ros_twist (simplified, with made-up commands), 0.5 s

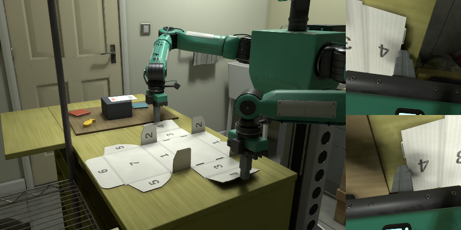R 568 -253 32, 0 -1 -100, 0 100 -1, 0. L 565 290 31, 0 2 -100, -1 100 2, 0. Base. Camera 1119 845 463, -47 -82 -32, -87 50 0

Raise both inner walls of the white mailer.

right_twist: {linear: {x: 0.000, y: -0.006, z: 0.009}, angular: {x: 0.00, y: 0.00, z: 0.00}}
right_gripper: {position: 0.000}
left_twist: {linear: {x: 0.000, y: 0.008, z: 0.012}, angular: {x: 0.00, y: 0.00, z: 0.00}}
left_gripper: {position: 0.000}
cmd_vel: {linear: {x: 0.000, y: 0.000}, angular: {z: 0.000}}
